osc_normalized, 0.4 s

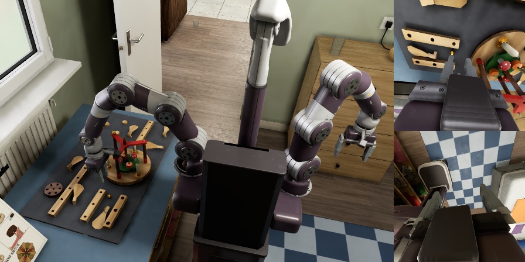R 225 -378 305, 0 0 -100, 0 -100 0, 94. L 41 576 112, 0 -9 -100, 100 -6 0, 28. Base. Camera -796 49 1166, 75 13 -65, 21 -98 5

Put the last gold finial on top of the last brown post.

[-0.003, 0.001, 0.001, 0.000, 0.000, 0.000, -1.00, -0.128, -0.153, -0.300, -0.043, -0.001, 0.002, 0.41, 0.000, 0.000, 0.000]
